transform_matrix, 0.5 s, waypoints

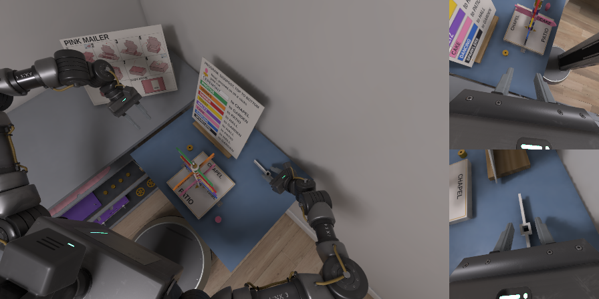R 598 -336 35, 30 64 -71, 90 -43 0, 44. L 518 190 244, -15 -55 -82, -97 25 1, 44. Base. Camera 264 -250 961, 36 14 -92, 40 -91 2
right matrix: 0.303 0.904 0.302 0.598 0.639 -0.428 0.639 -0.336 0.707 -0.001 -0.707 0.035; gripper: 0.044
left matrix: -0.204 -0.967 -0.150 0.518 -0.793 0.253 -0.555 0.190 0.575 0.006 -0.818 0.244; gripper: 0.044
base: 0.000 0.000 0.000

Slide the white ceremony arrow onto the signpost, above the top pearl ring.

right matrix: 0.298 0.904 0.307 0.598 0.636 -0.428 0.642 -0.336 0.712 0.004 -0.703 0.018
left matrix: -0.204 -0.967 -0.150 0.518 -0.792 0.253 -0.555 0.190 0.575 0.006 -0.818 0.244
